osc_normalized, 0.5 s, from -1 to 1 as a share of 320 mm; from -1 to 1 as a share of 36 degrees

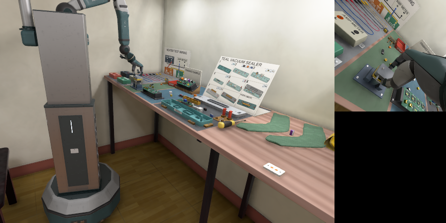R 231 -444 99, -1 -1 -100, 34 -94 1, 20, tips 15 21 124, 15 69 126, 7 44 69. Base. Camera -1377 -273 428, 90 -24 -36, -24 -97 6

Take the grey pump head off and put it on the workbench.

[0.018, -0.006, 0.113, -0.015, -0.005, 0.014, 0.89, 0.000, 0.000, 0.000, 0.000, 0.000, 0.000, 0.000, 0.000, -0.014, 0.000, 0.000, 0.000]
